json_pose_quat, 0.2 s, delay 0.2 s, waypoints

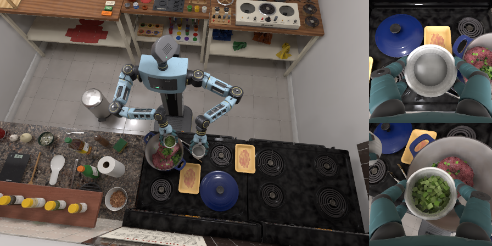R 491 91 186, 52 29 -80, 32 -94 -14, 78, tips 19 -47 131, 19 48 131, -19 46 131, -19 -45 131. L 543 289 209, 62 0 -79, -1 -100 0, 75, tips 19 46 131, 19 -45 131, -19 -45 131, -19 45 131. Base. Camera 857 238 1490, -36 -4 -93, -11 99 -1
{"right": {"position": [0.491, 0.091, 0.186], "rotation": [0.115, -0.940, -0.132, -0.294], "gripper": 0.078, "thumb": [0.019, -0.047, 0.131], "index": [0.019, 0.048, 0.131], "middle": [-0.019, 0.046, 0.131], "ring": [-0.019, -0.045, 0.131]}, "left": {"position": [0.543, 0.289, 0.209], "rotation": [0.000, -0.945, 0.005, -0.326], "gripper": 0.075, "thumb": [0.019, 0.046, 0.131], "index": [0.019, -0.045, 0.131], "middle": [-0.019, -0.045, 0.131], "ring": [-0.019, 0.045, 0.131]}, "base": [0.000, 0.000, 0.000]}

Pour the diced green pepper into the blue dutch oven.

{"right": {"position": [0.492, 0.097, 0.187], "rotation": [0.172, -0.975, -0.028, -0.135], "gripper": 0.065, "thumb": [0.019, -0.015, 0.126], "index": [0.020, 0.002, 0.122], "middle": [-0.018, 0.001, 0.120], "ring": [-0.018, -0.001, 0.120]}, "left": {"position": [0.543, 0.289, 0.210], "gripper": 0.061, "thumb": [0.018, 0.014, 0.126], "index": [0.019, 0.002, 0.119], "middle": [-0.019, 0.003, 0.118], "ring": [-0.019, -0.003, 0.118]}, "base": [-0.001, 0.000, 0.000]}
